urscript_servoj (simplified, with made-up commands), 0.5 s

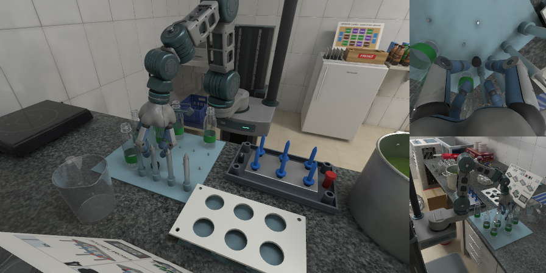R joints 6 8 1 124 5 43 -12, 556 -123 94, 18 -11 -98, 98 -10 19, 50, tips 0 -35 157, 35 0 157, 0 34 157, -34 0 158. Torso joints 541. Base. Camera 978 228 484, -77 -32 -55, -39 92 1
servoj([0.0994, 0.1466, 0.0131, 2.1703, 0.0875, 0.7542, -0.2028])
rq_move(176)
set_thumb([0.000, -0.035, 0.157])
set_index([0.035, 0.000, 0.157])
set_middle([0.000, 0.034, 0.157])
set_ring([-0.034, 0.000, 0.158])
set_torso([0.541])
set_base([0.000, 0.000, 0.0000])

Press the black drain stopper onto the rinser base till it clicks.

servoj([0.0962, 0.1465, 0.0503, 2.2146, 0.0819, 0.6683, -0.1955])
set_thumb([0.000, -0.034, 0.158])
set_index([0.034, 0.000, 0.158])
set_middle([0.000, 0.034, 0.158])
set_base([0.000, 0.000, -0.0002])
